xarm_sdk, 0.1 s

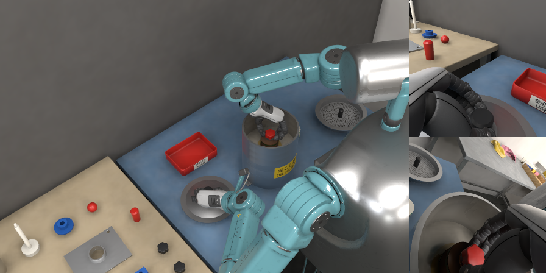R 442 4 174, -1 1 -100, -70 -72 0, 24, tips 15 27 124, 22 66 125, 4 65 125. L 456 236 47, 62 -35 -71, -49 -87 0, 23, tips 15 -28 124, 21 -66 125, 4 -65 124. Base. Camera -305 686 1283, 58 -34 -74, -57 -82 -6
right.set_servo_cartesian([441.5, 3.9, 174.4, -179.8, 0.8, -44.2])
right.set_gripper_position(209)
right.move_thumb(15.2, 27.0, 124.0)
right.move_index(21.8, 65.9, 125.3)
right.move_middle(3.7, 65.3, 125.0)
left.set_servo_cartesian([456.0, 235.7, 47.4, 179.9, -45.1, -29.3])
left.set_gripper_position(207)
left.move_thumb(15.0, -27.6, 124.2)
left.move_index(21.3, -66.5, 125.0)
left.move_middle(4.1, -65.4, 124.5)
base.move(0.0, 0.0, 0.0)

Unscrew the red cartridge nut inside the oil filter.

right.set_servo_cartesian([441.7, 3.8, 175.4, -179.7, 0.3, -45.7])
right.set_gripper_position(78)
right.move_thumb(15.2, 37.0, 122.0)
right.move_index(20.8, 58.9, 123.3)
right.move_middle(3.7, 62.3, 124.0)
left.set_servo_cartesian([455.8, 235.8, 47.3, 180.1, -45.1, -29.4])
left.set_gripper_position(78)
left.move_thumb(16.5, -51.4, 116.2)
left.move_index(19.8, -49.7, 119.1)
left.move_middle(4.1, -58.2, 121.8)
base.move(-0.1, 0.0, 0.0)
